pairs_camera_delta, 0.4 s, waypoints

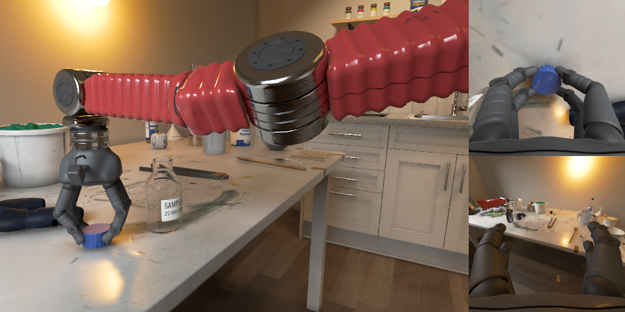R 608 -226 816, -99 3 15, 14 -22 97, 126, tips 18 -74 147, 18 74 147, -18 74 147, -18 -74 147. L -239 131 552, -1 98 19, -99 1 -13, 24, tips 19 19 145, 18 -21 145, -18 -20 145, -18 20 145. Camera 260, 1 -98 -19

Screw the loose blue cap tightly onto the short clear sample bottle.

R: position x=+0 y=+0 z=+0 | L: position x=+5 y=-62 z=-8 rotation rx=+0.1 ry=-15.7 rz=-3.1 grip=-14 thumb thumb_x=-1 thumb_y=-32 thumb_z=-18 index index_x=+0 index_y=+46 index_z=-29 middle middle_x=+0 middle_y=+45 middle_z=-29 ring ring_x=+0 ring_y=-46 ring_z=-29
